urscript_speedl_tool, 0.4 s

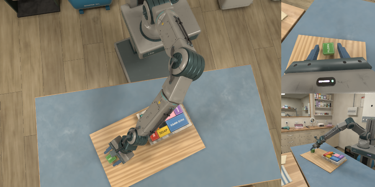R -145 1041 -95, -57 70 -43, -61 -1 79, 59. Base. Camera 1105, -1 98 20, 100 1 0

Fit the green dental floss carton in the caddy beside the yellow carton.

speedl(in_tool([-0.011, 0.001, 0.017, 0.00, 0.00, 0.00]), a=5)
rq_move(118)
set_base([0.000, 0.000, 0.000])
